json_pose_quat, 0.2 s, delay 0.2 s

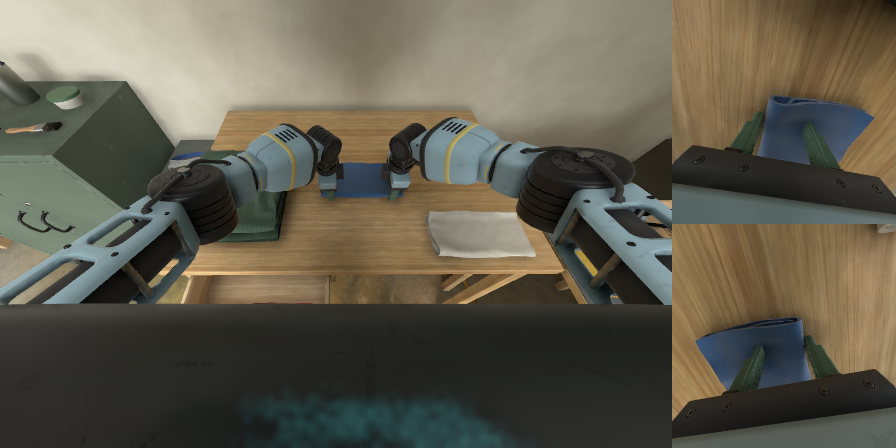R 648 -178 798, 17 -1 -99, -99 -1 -17, 55. L 646 15 801, 20 -8 -98, 98 1 20, 55. Base. Head 0 57. Camera 155 0 1353, 54 0 -84, 0 -100 0
{"right": {"position": [0.648, -0.178, 0.798], "rotation": [0.055, -0.709, 0.700, -0.065], "gripper": 0.055}, "left": {"position": [0.646, 0.015, 0.801], "rotation": [0.101, 0.704, 0.702, 0.043], "gripper": 0.055}, "base": [0.000, 0.000, 0.000], "head": [0.001, 1.001]}

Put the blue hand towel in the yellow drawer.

{"right": {"position": [0.654, -0.178, 0.797], "rotation": [0.055, -0.708, 0.701, -0.065], "gripper": 0.038}, "left": {"position": [0.652, 0.015, 0.799], "rotation": [0.104, 0.704, 0.702, 0.046], "gripper": 0.038}}
